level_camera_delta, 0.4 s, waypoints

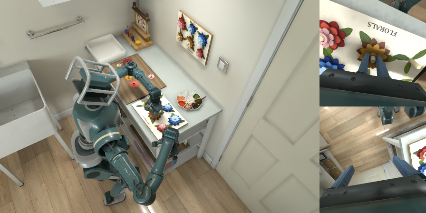R 75 1153 581, -1 100 0, -40 -1 92, 110. L -9 1288 960, 0 100 -1, -64 0 77, 21. Base. Camera 1335, 2 78 62, 100 -2 0

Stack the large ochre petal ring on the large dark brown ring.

L500500500500500500513 B500500500
